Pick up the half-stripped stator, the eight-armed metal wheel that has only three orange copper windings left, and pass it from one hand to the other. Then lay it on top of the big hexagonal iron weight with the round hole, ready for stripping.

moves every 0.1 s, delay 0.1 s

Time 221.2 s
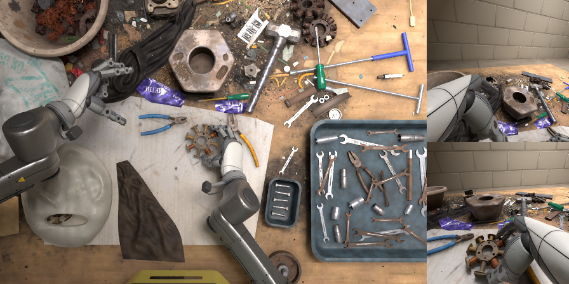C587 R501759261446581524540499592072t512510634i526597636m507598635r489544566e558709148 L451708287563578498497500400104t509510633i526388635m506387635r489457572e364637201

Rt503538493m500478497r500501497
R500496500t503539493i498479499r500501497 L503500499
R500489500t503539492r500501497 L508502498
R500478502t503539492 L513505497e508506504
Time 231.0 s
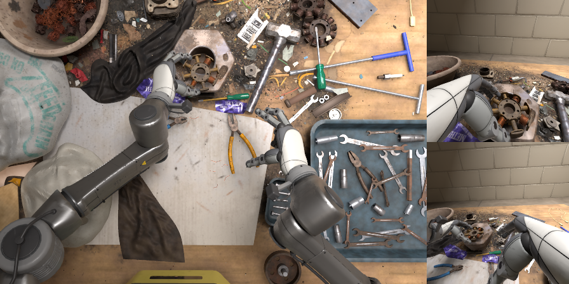C587 R528706263443581515527501596104t509490633i525613635m507613635r489543571e598686158 L488736307554581522537500407074t511495635i526403636m506406635r489453560e417669205

L498502498503500499500t498467497
L497503498503500498500t498467497
L498502499503500498500t498467497
L498502500t498467497
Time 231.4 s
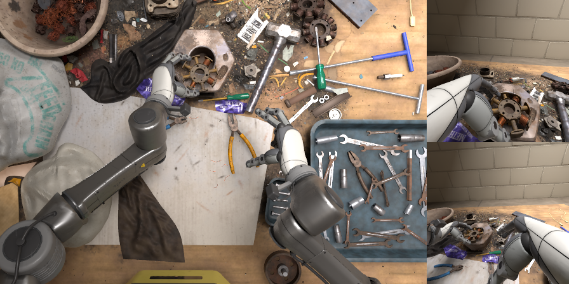C587 R528706263443581515527501596104t509490633i525613635m507613635r489543571e598686158 L488737306556579524537503407074t511495635i526403636m506406635r489453560e417672204

L499503499t497467497
L500503500t497467497
L500504500t497467497m501519497
L500499500500500500500t497467497
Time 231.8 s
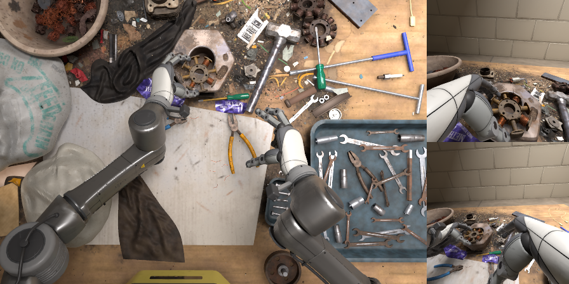C587 R528706263443581515527501596104t509490633i525613635m507613635r489543571e598686158 L487738306556579526537505407074t511496635i526404636m507407635r489453560e418674202

Lt497467497
Lt497467496
Lt498467497
Lt498467497
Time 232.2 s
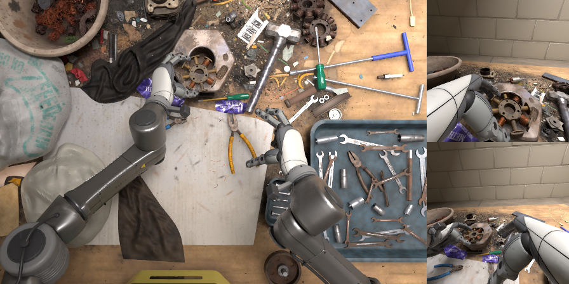C587 R528706263443581515527501596104t509490633i525613635m507613635r489543571e598686158 L487738306555579526537505407074t511495635i526404636m508406635r489453560e418674203

Lt498467497
Lt498468497i498513500m499518497
L501498498500500499500t499485500i499506500m500509499
Lt500501500i500500501m501500500
L501498497i500499500m501500500
Lm500499500
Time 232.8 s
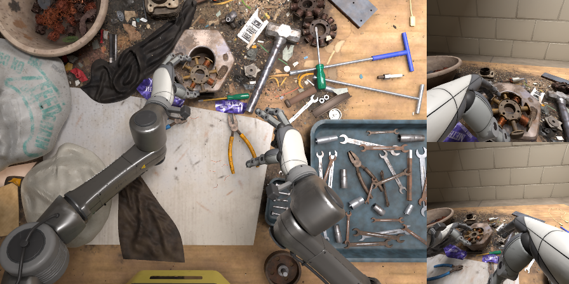C587 R528706263443581515527501596104t509490633i525613635m507613635r489543571e598686158 L488738306555579526537504407076t511497634i527403637m508406635r489453560e418674202

L500498498500500499500t500499500i500499500m500499500
L500498498t500500501m500498500
L500499497t499505500i500494500m500494500r500501501
L501499497t498510499i499493500m499486500r500502505
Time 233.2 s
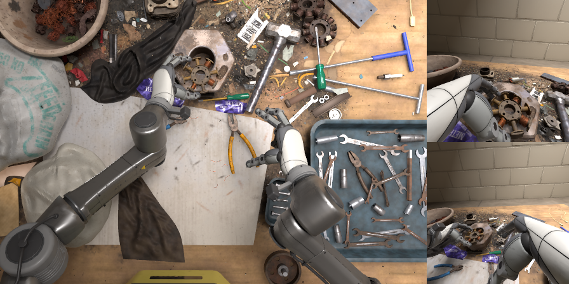C587 R528706263443581515527501596104t509490633i525613635m507613635r489543571e598686158 L488738305556579526537504407081t510499635i527400637m508403635r489453560e417674202

L500499497t499510498i499491499m499485500r500503507
L500499498i499493499r500502507
L499498498i500495499m500497500r500501505
L499495498r500500504
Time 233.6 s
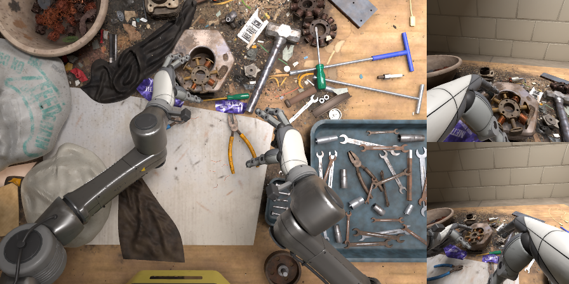C587 R528706263443581515527501596104t509490633i525613635m507613635r489543571e598686158 L488738304556579526537504407104t509509633i526389635m507387635r489456568e416675202

L498491498
L497487498r500500501
L493481496
L487475493e471488504
